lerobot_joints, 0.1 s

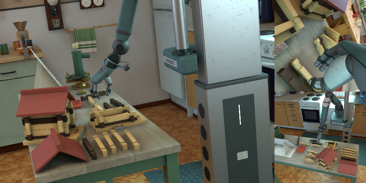R joints -71 37 123 -18 -31, 227 486 91, 32 -5 -95, -9 99 -8, 26, tips 15 26 124, 24 67 125, 6 67 125. Torso joints 657. Base. Camera -1609 733 550, 95 -21 -24, -24 -96 -11
{"j1.pos": -71.0, "j2.pos": 37.2, "j3.pos": 123.3, "j4.pos": -17.9, "j5.pos": -30.9, "grip.pos": 27, "thumb_x.pos": 15.4, "thumb_y.pos": 26.2, "thumb_z.pos": 123.9, "index_x.pos": 23.9, "index_y.pos": 67.2, "index_z.pos": 125.4, "middle_x.pos": 6.2, "middle_y.pos": 67.4, "middle_z.pos": 125.5, "t1.pos": 656.6, "forward.pos": 0.0, "left.pos": 0.0, "turn_left.pos": 0.0}

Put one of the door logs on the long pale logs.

{"j1.pos": -64.5, "j2.pos": 41.3, "j3.pos": 117.8, "j4.pos": -18.7, "j5.pos": -38.2, "grip.pos": 27, "thumb_x.pos": 15.5, "thumb_y.pos": 25.6, "thumb_z.pos": 123.9, "index_x.pos": 24.0, "index_y.pos": 67.2, "index_z.pos": 125.3, "middle_x.pos": 6.2, "middle_y.pos": 67.4, "middle_z.pos": 125.4, "t1.pos": 656.6, "forward.pos": 0.0, "left.pos": 0.0, "turn_left.pos": 0.0}
